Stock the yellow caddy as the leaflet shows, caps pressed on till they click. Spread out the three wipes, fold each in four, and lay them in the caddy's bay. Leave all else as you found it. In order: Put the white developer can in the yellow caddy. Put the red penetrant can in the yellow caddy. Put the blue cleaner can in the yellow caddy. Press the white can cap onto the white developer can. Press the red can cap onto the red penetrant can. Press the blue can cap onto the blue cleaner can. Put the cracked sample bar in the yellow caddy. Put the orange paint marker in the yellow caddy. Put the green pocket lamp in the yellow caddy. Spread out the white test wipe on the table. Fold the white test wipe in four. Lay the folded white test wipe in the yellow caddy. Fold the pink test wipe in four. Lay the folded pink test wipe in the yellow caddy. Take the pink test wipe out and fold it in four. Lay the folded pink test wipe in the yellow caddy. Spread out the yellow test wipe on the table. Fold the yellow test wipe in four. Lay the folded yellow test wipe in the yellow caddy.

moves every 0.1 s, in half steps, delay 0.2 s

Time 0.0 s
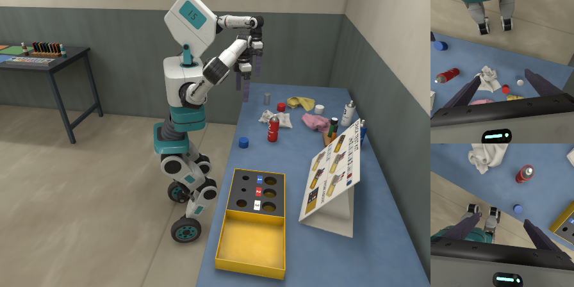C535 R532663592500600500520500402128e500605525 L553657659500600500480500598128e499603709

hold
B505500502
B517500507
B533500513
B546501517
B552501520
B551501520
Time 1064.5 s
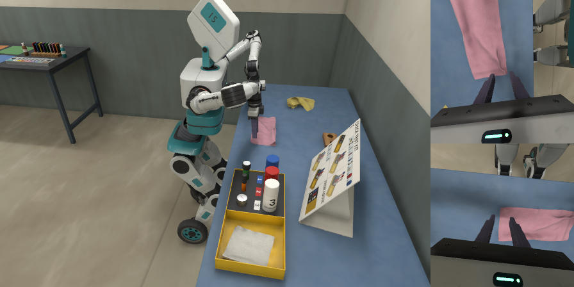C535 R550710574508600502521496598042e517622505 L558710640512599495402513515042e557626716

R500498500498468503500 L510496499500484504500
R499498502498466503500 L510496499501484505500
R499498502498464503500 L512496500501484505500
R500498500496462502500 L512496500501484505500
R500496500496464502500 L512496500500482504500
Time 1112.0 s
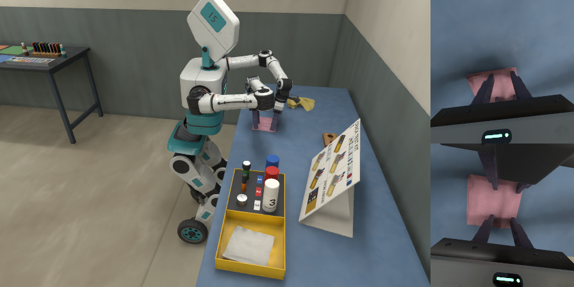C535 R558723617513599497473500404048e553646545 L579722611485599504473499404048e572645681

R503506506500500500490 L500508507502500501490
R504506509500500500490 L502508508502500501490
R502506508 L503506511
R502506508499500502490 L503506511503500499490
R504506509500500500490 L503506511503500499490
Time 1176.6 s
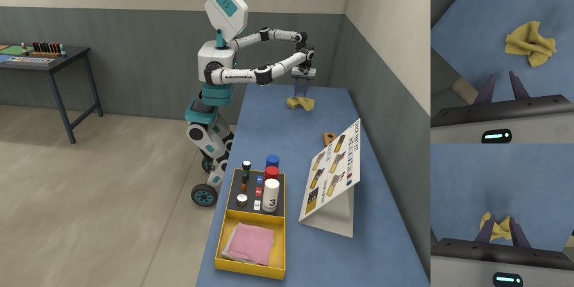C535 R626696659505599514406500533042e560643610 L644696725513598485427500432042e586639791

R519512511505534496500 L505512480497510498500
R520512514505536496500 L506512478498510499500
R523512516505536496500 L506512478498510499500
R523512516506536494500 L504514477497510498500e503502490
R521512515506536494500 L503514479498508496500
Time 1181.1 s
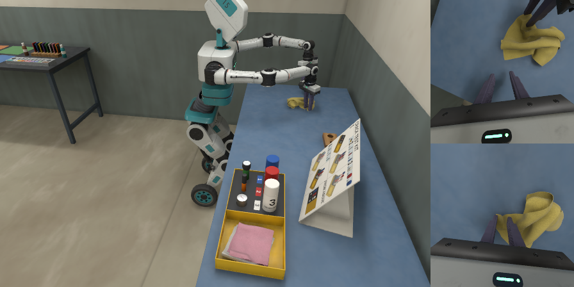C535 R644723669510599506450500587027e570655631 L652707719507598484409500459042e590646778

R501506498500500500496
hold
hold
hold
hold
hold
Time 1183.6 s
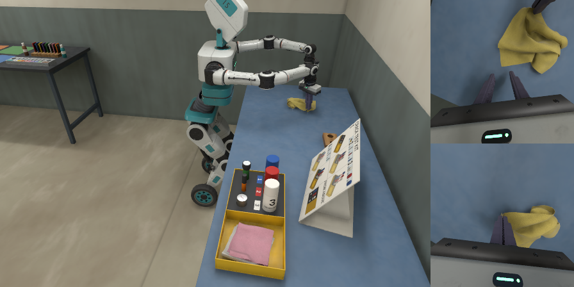C535 R642718658514598511439500580002e565653615 L652712710505599487409500459042e591648767

R492494470503490499500 L499510478503500499500
R494498478500494500500 L500506484
R497498489500496500500 L500504493
R498498496
R499500497
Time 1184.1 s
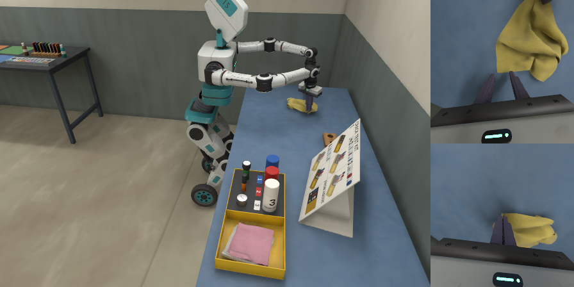C535 R640716650515598514433500574002e561653609 L652714704505599489409500459042e591649761

hold
L501500498
hold
hold
L502504497500502500500
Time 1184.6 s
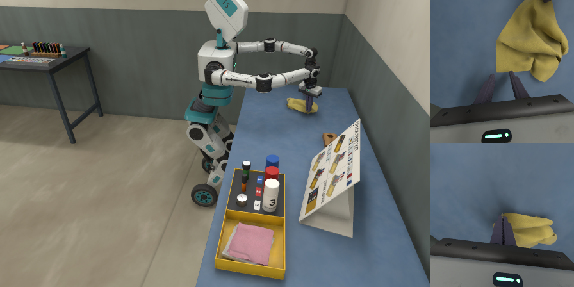C535 R640716650515598514432500574002e561653609 L652715704505599489409500459042e591649761

L502510492500504500500
L505514487497506501500
L507516483496508500500
L507518481497510498500
L507518483498508499500
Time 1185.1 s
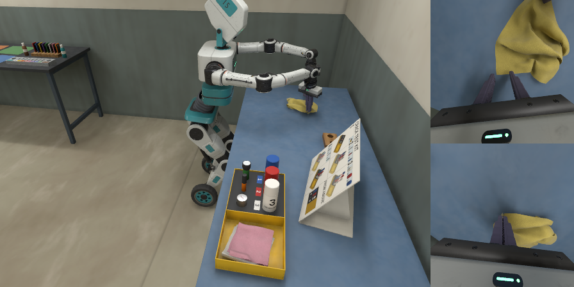C535 R640716650515598514432500574002e561653609 L653717702505599487408499462042e591651758

L505514487498506499500
L503512490498504499500
L503512495
L501514498
L500514500
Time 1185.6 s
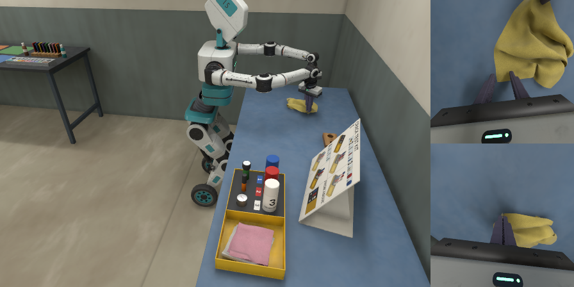C535 R640716650515598514432500574002e561653609 L654721698505599485405499468042e591654753

L501510503
L500506500
hold
hold
L500504500500502500486
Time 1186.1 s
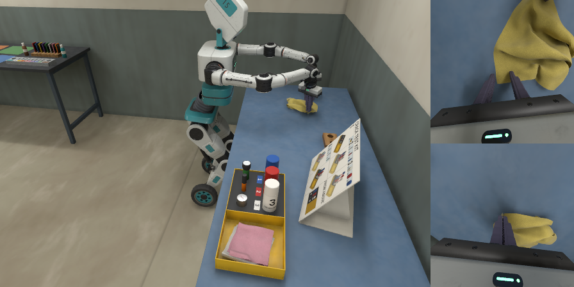C535 R640716650515598514432500574002e561653609 L654723698505599485405500468042e591655754

hold
hold
hold
hold
hold
L502504501501500498490
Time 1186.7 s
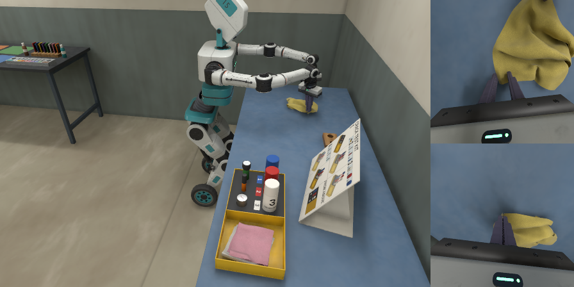C535 R640716650515598514432500574002e561654609 L654723698505599485405500468028e591655753

L500504500500500500490
L500504500500500500495
hold
hold
hold
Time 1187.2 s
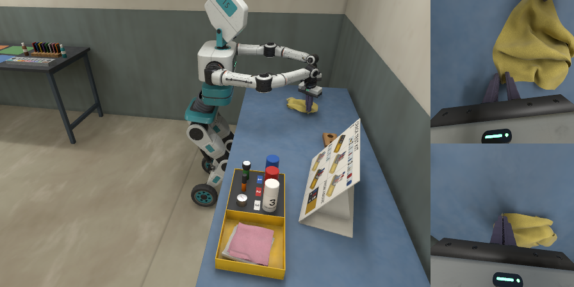C535 R640716650515598514432500574002e561653609 L654723698505599485405500468018e591655754

L502504501500500500493
L502504501500500500493
L500504500500500500495
hold
hold
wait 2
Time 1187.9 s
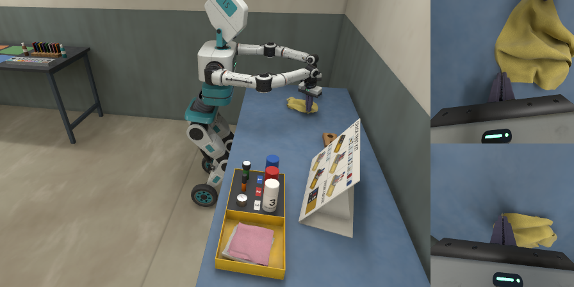C535 R640716650515598514432500574002e561653609 L654723698505599485405500468003e591655754

hold
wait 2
R499498502499496497500 L496500502
R497494501498492496500 L493492505501502498500
R496488500498488496500 L490480508500506496500
R493486500496482495500 L487470514500508493500
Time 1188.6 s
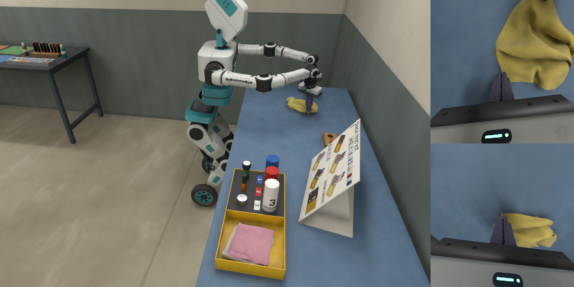C535 R639716650516598514431501572002e561653608 L654723699505599485405500469002e591654756

R490484501494480494500 L485466514498508492500
R490482501493480496500 L484464516498510492500
R490480501495478497500 L482462515500510493500
R490478501496478495500 L480462514500510493500
R485474503496480495500e486482485 L478460515500512496500
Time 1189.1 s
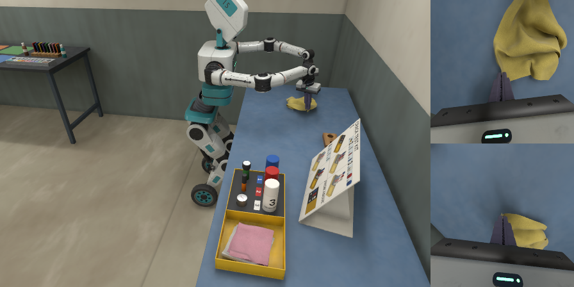C535 R637711650518598512420507559002e559651606 L650714702512598484403508476002e591648770

R478466506497482498500 L475456515500512496500
R473458507497484498500 L468452516501512498500
R467454509497486501500 L464450518503512499500
R464450509497488501500 L462450517503512499500
R464450509497488501500 L461450515503514499500
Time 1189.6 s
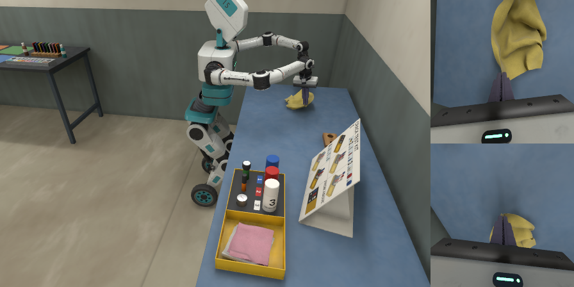C535 R631702651519597512411513544002e556645602 L642702707515597483402512487002e589641780

R464448509497488501500 L461450515503514502500
R464448509497486501500 L460450516503512502500
R464450509497486501500 L460448516503512499500e485472521
R464450509497488501500 L462450517503512499500e483470520
R462450510499490502500 L459452515503512502500
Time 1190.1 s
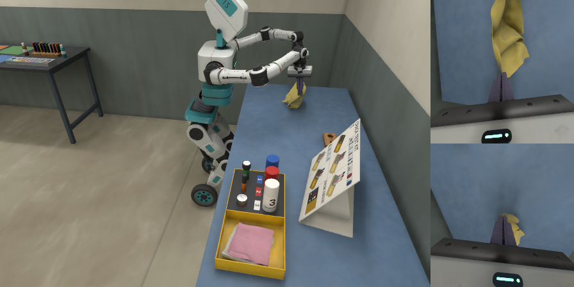C535 R622688654518598511406514532002e552639600 L632688711513598483401514499002e585634787

R459450511499490502500 L457452514503510502500
R457454510498492503500 L457454514502508501500
R455456511500494504500 L454454515501506503500
R453456512500494504500 L452456514502504504500
R452456511500496504500e486470501 L451456513504504505500
